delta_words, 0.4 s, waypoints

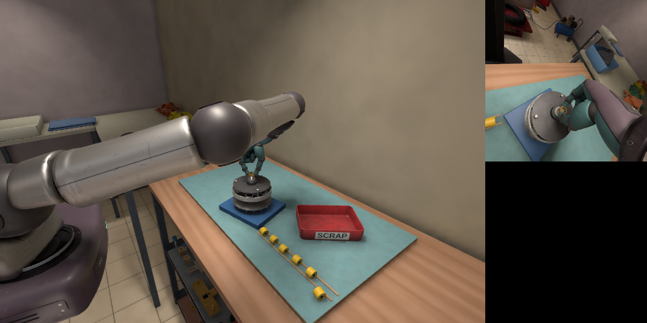R 16 347 702, 0 100 0, -96 0 29, 4, tips 15 33 124, 16 60 126, 7 44 66, -9 40 58, -21 40 53. Base. Camera 502, -1 41 91, 100 3 0

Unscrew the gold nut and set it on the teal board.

R up 10 tipaway 0 close 4t502517494i502484495m500501497r499503498l500501498 B500500500
